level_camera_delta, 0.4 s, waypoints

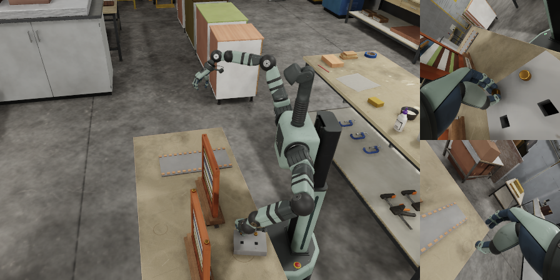R -36 945 1754, 0 100 0, -94 0 -35, 41, tips 12 12 104, 20 66 105, 5 66 105, -8 34 55. L 183 1373 1039, 0 100 1, 22 1 -98, 10, tips 13 -27 104, 20 -51 105, 5 -50 105, -8 -33 53. Base. Camera 1422, 1 61 79, 100 -2 0

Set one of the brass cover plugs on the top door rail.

R500500500500500500499t500500500i500500500m500500500r500500499 L500493500500500500490t501489497i499506498m500506497r500500497 B500500500
